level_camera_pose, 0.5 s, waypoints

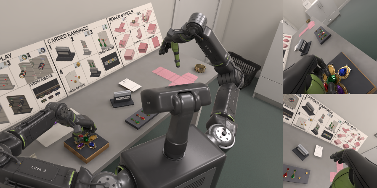R 169 617 1114, 0 100 0, -53 0 85, 96, tips 15 -12 123, 21 106 124, 4 106 125, -13 107 122, -28 104 102. L -163 897 885, 1 100 0, -72 1 -70, 8, tips 18 -30 107, 18 -61 108, 7 -45 62, -10 -42 56, -22 -42 51. Base. Camera 1790, 5 59 81, 100 -8 0
R542654528500600500447500585096t500500500i500500500m500500500r500500500l500500500 L459724471501600500428501430008t500500500i500500500m500500500r500500500l500500500 B500500500

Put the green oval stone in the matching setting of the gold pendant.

L460727471501600500428501430000t501494496i501508496r499500501
